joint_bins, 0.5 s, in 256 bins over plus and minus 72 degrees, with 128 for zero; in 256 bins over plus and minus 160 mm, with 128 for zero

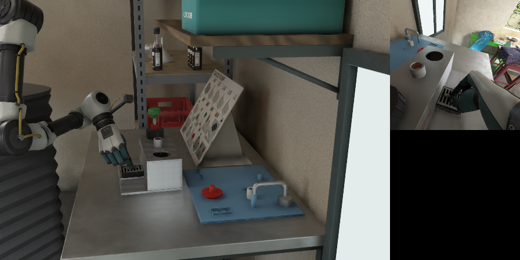R joints -27 11 122 -32 -110 145, 178 -409 45, 28 -32 -90, -76 -65 -1, 0, tips 15 40 124, 16 54 126, 7 44 71, -10 40 63, -21 39 57. Torso joints 394. Base. Camera -728 -1208 517, 81 51 -29, 53 -85 0

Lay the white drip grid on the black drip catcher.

128 128 129 127 128 128 0 128 127 129 128 130 129 128 128 124 128 128 124 128 128 126 128 128 128 128
